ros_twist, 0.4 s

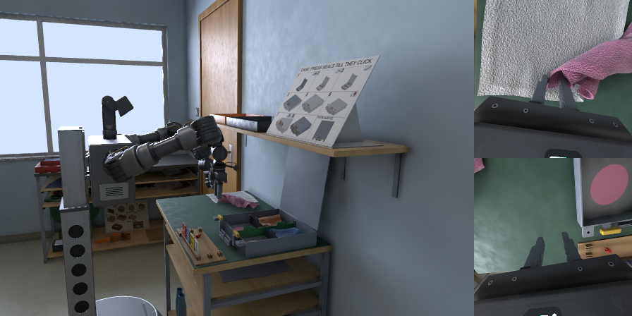R 511 -202 923, 0 7 -100, -2 -100 -7, 35. L 646 141 804, 34 -9 -94, -10 -99 5, 23. Base. Camera -53 -1699 1381, 40 90 -17, 91 -40 1

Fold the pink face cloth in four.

right_twist: {linear: {x: 0.000, y: 0.000, z: 0.000}, angular: {x: 0.00, y: 0.00, z: 0.00}}
right_gripper: {position: 0.036}
left_twist: {linear: {x: 0.000, y: -0.007, z: 0.000}, angular: {x: 0.00, y: 0.00, z: 0.01}}
left_gripper: {position: 0.018}
cmd_vel: {linear: {x: 0.000, y: 0.000}, angular: {z: 0.000}}
